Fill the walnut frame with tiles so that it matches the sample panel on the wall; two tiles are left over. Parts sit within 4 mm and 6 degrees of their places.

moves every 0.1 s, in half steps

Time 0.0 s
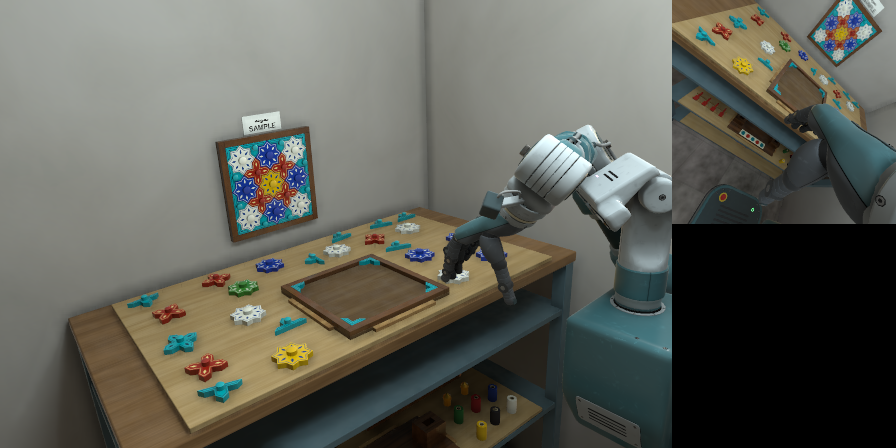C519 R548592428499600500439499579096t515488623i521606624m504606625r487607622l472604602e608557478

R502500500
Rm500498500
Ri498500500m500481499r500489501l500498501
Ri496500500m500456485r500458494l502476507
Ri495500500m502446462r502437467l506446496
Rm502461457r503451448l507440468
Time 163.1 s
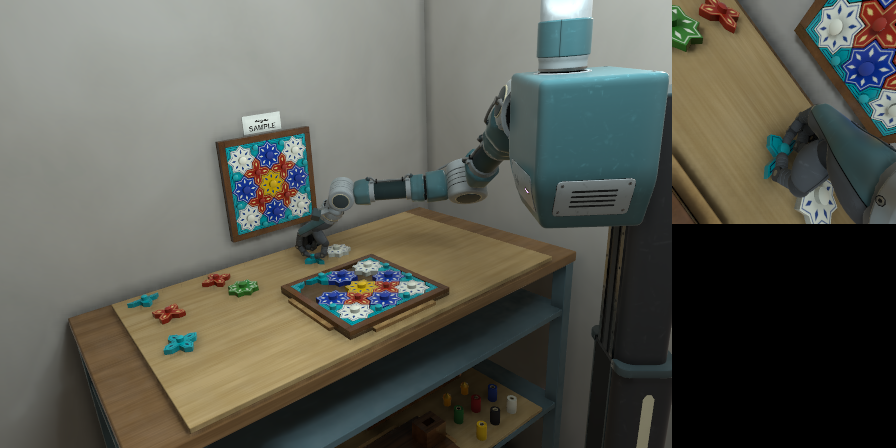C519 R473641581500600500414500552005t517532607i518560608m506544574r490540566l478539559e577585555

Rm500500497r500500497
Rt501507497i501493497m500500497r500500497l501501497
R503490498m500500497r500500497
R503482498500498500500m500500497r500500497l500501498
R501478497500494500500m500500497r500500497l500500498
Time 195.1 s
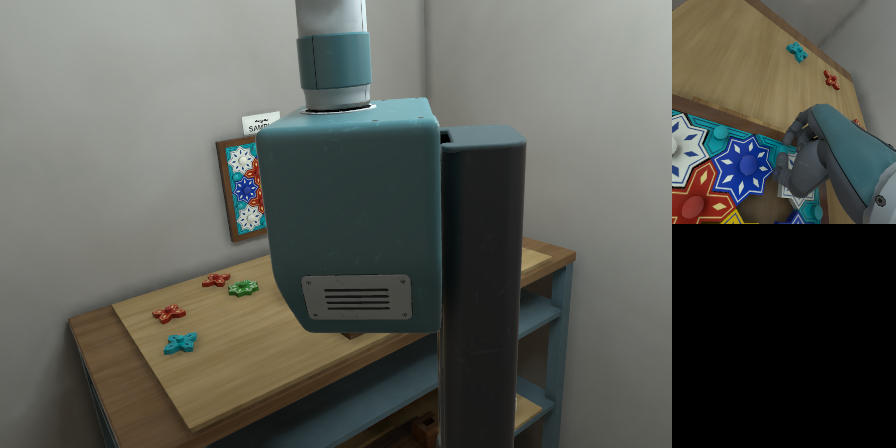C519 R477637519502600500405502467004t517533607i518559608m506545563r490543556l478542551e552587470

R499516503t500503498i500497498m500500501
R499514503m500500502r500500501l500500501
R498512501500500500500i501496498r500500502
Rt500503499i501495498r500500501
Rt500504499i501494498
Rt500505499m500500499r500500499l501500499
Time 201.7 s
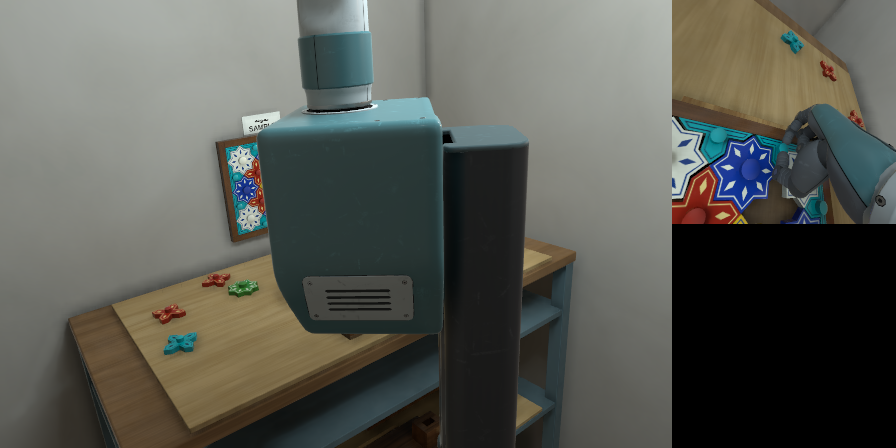C519 R476639520502600503403503476004t518534605i519560608m506545563r489543556l478542551e553589468

R497500499t500504499i500494497
Rt500501500i500498499
Rt500499500i500501500
Ri501502500
Rt500498500
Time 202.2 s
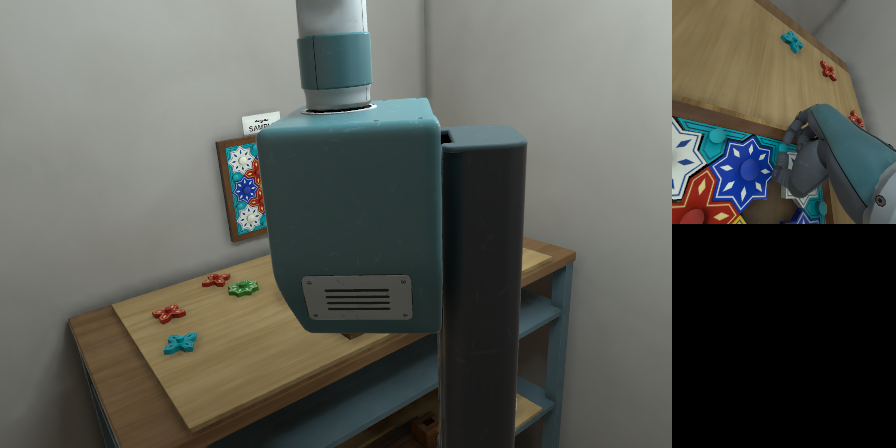C519 R476639520503600503403503476005t518533605i519561608m506545563r489543556l478542551e553589468

Ri500501500
hold
hold
R499496498t500498500i500502500
R501482497
R498468497t500499500i500502500m500499503r500499502l500499502
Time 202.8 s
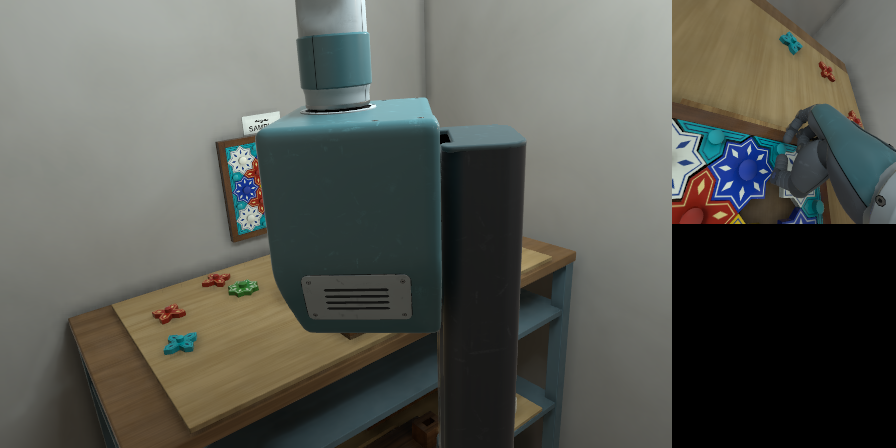C519 R476637520503600503403503476010t518530605i519563608m506545563r489543556l478542551e553588468

R486466497502504499500i499501500m500500506r500500504l500499504
R470470497500510500500t500498501i499502500m500500506r500499504l500499503
R443476495500516500500i499502500m500500506l501499505
R421484494501522502500m500499505r501497504
R404492493501524502500m500500504l501499504
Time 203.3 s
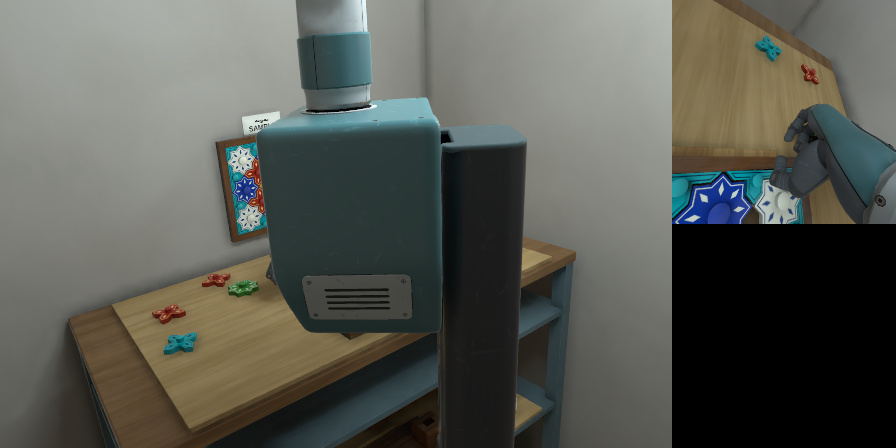C519 R463630519502600503401503489012t518528606i518566608m506543572r490540563l479539558e549589472

R394498492499524503500r500499503l500500502
R388498493501524502500m500500501r500500502l500500501
R388500493501526502500
R390500492499526503500r500500502
R392500491499526503500e414522517
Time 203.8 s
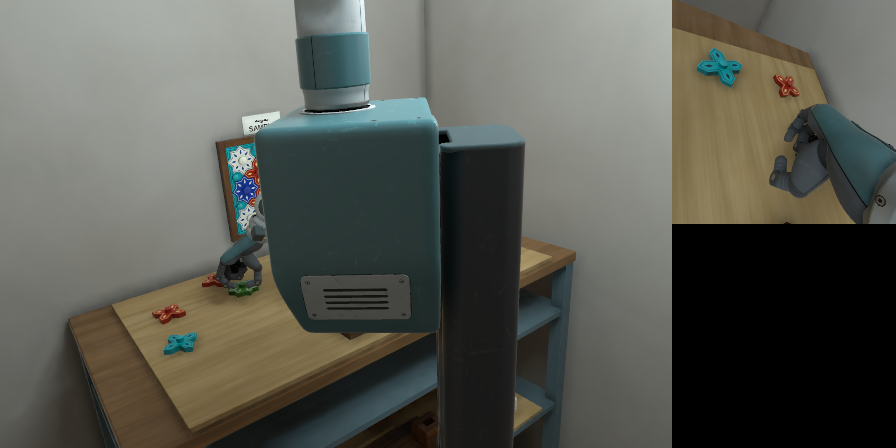C519 R432630517502600501401502512012t518528606i517566608m506543574r490540566l479539559e531593480

R393498493501524502500e407522512
R392500491501524502500
R390500492499526503500
R393502493499526503500
R400506493499526503500
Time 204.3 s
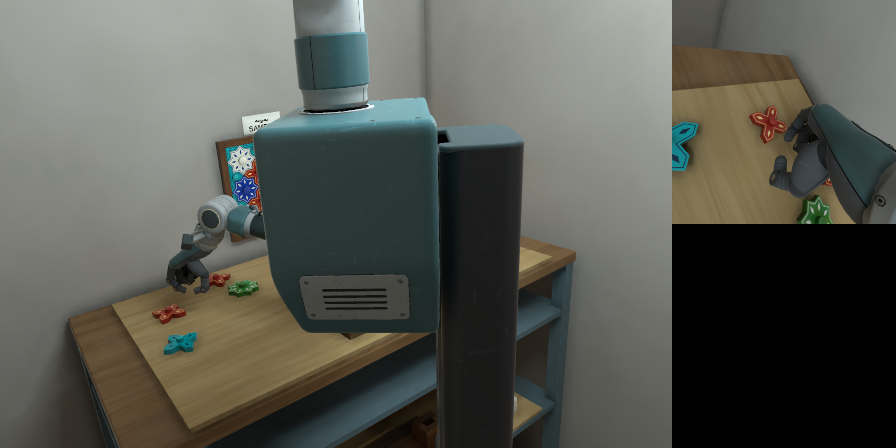C519 R405630516501600500405501532012t518528606i517566608m506543574r490540566l479539559e504598482

R411512493499524503500
R435520493501522502500
R461526493501518502500
R482520494
hold
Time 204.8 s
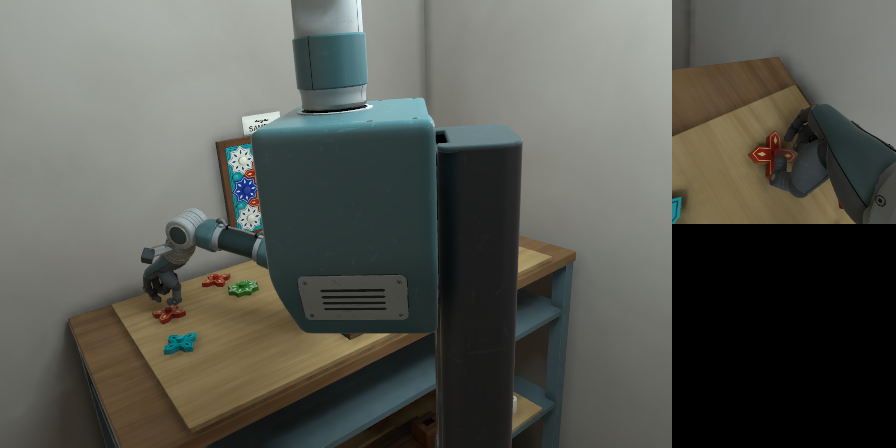C519 R389635515500600500412500548012t518528606i517566608m506543574r490540566l479539559e489600477

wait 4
R503498498
hold
hold
R503498498
hold
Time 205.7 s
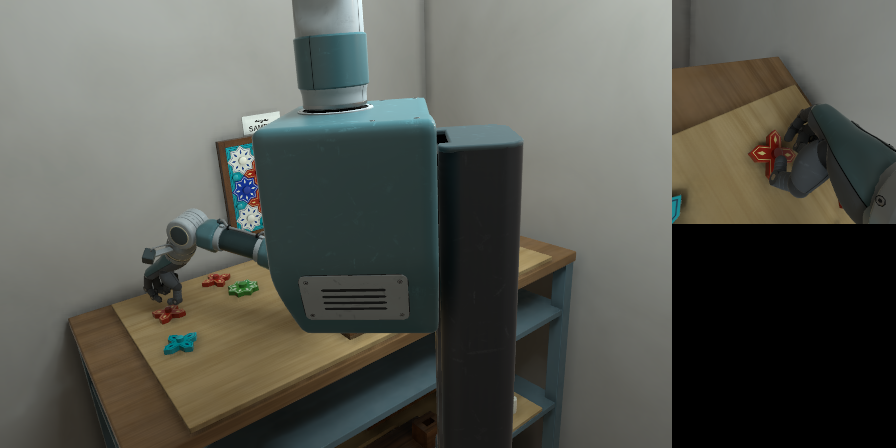C519 R390635515500600500412500548012t518528606i517566608m506543574r490540566l479539559e489600477

hold
R504514500500502500500
R505530501500504500500t500503500i500497500
R504530500t500502499i500498499r500501499
R502518499t500504498i501496498m500500498r500501498l500500498
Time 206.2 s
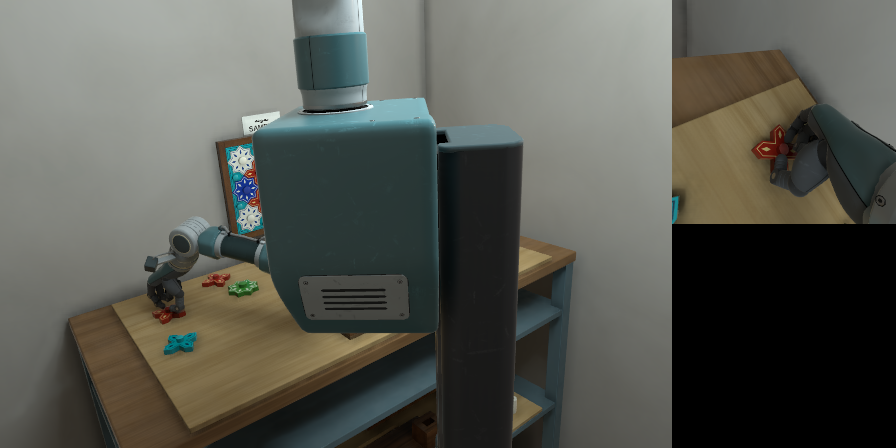C519 R390640515500600500413500549010t518529606i518564607m506543574r490540566l479539559e489601476

R501508497t500499500i500499500m500500501r499500500l501500500
Rt500501500i500498500m499500500r499500500
Rt500500501i500500501m500500501r500500501l500500501
Rt500501500i500499500
Rt500503499i500496499m500500498r500500498l500500499
Rt500506498i501494498m500500497r500500497l501500497
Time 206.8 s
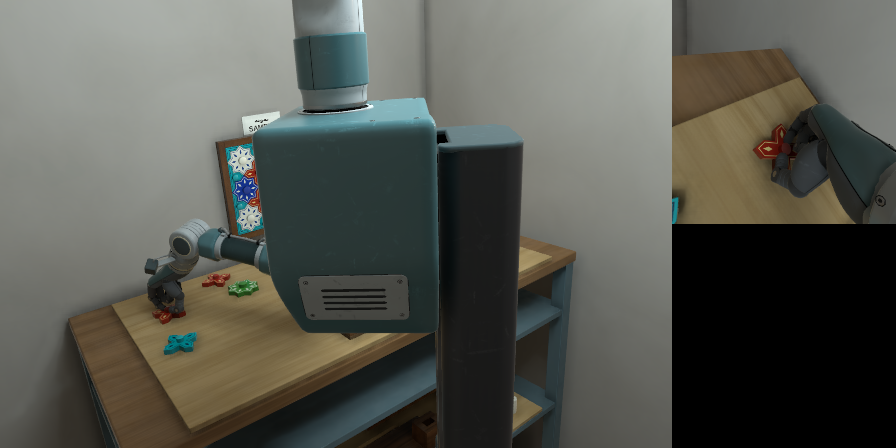C519 R390641515500600500413500549005t518532606i518561607m506543572r490540565l479539559e489601476

Rt500506498i501494498m500500497r500500497
R503496498t501506498i501495498m500500497r500500497l501501497
R503484498i501494498m500500497r500500497
R503472498m500500497r500500497l500500498
R505462497501496502500t500506497i501493497m500500497r500500497l500500498
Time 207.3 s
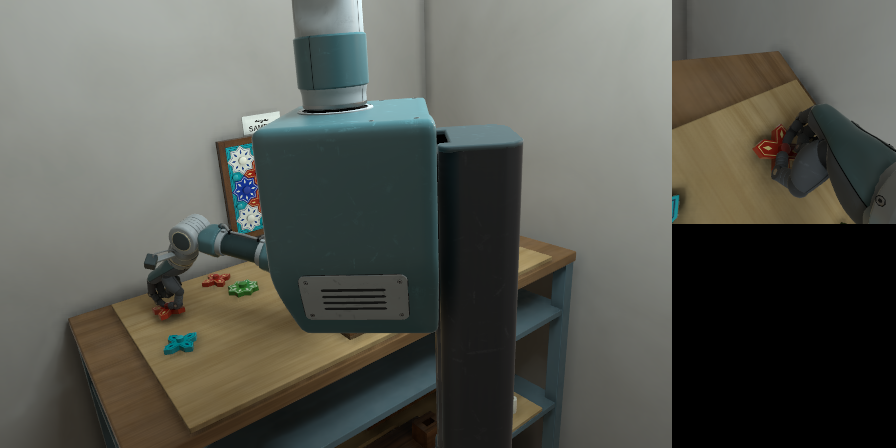C519 R390639515500600500413500549004t518533606i518560607m506543568r490540561l479540555e490601476

R512460497501492502500m500500497l500500498
R534458503500488500500m500500497r500501497l500501498
R558458507500486500500
R584470508500482500500m500501498l500501498
R601484509500482500500e590492513
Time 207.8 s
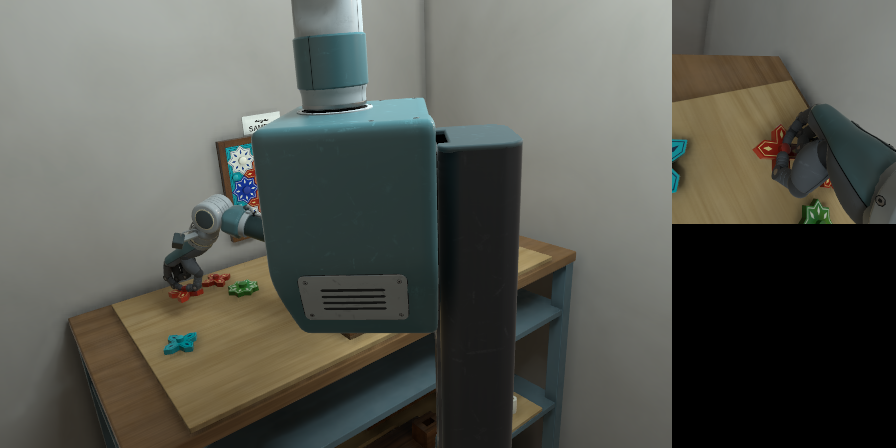C519 R405629517499600501407499537004t518533606i518560607m506544563r490541557l478541551e502598482

R608492512499482498500m500501499r500501499l500501499e594490504
R608496512499482498500
R608498512500482500500
R609500511500482500500r499502499
R609500511499480498500
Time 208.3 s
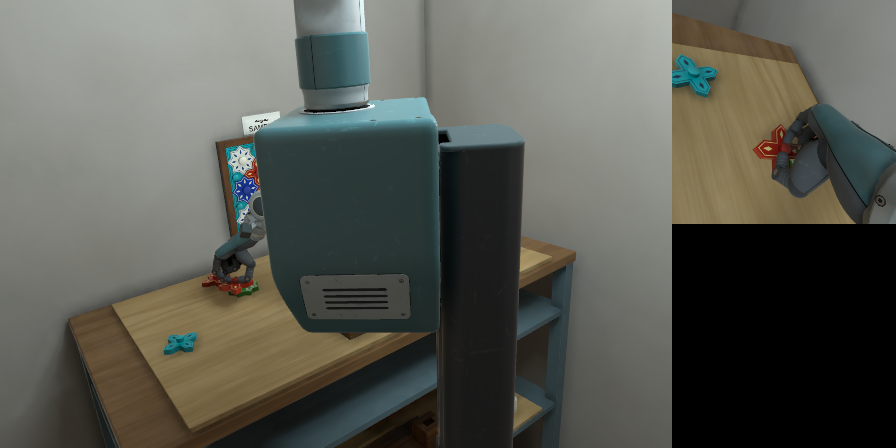C519 R434629521499600501402499522004t518533606i518560607m506545563r490543556l478542551e528595480

R608498512499480498500
R608498512499482498500
R609500514499482498500
R609500514500482500500
R608500512500482500500
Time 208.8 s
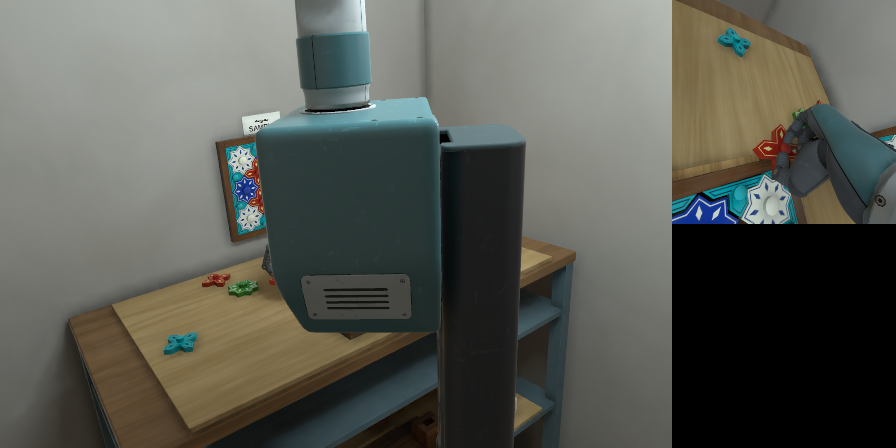C519 R464629525499600501400499505004t518533606i518560607m506545563r490543555l478542551e547590473

R606500513499482498500
R604500514499482498500
R593504511499482498500
R578510509500484500500
R554516507500486500500
